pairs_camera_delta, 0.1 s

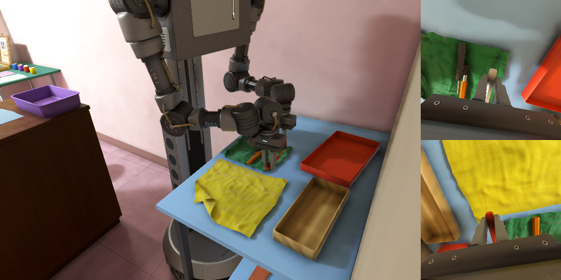R 209 87 926, 13 88 45, -77 -19 61, 16. L 290 4 1093, 7 88 48, 79 24 -56, 16. Base. Camera 623, -7 -87 -49

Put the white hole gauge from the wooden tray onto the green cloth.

R: position x=-9 y=-17 z=+52 rotation rx=+1.2 ry=-0.2 rz=-0.7 grip=-16 | L: position x=-13 y=-16 z=+38 rotation rx=+1.0 ry=+0.5 rz=+0.6 grip=-16 | base forward=+0 left=+0 turn_left=+0.0
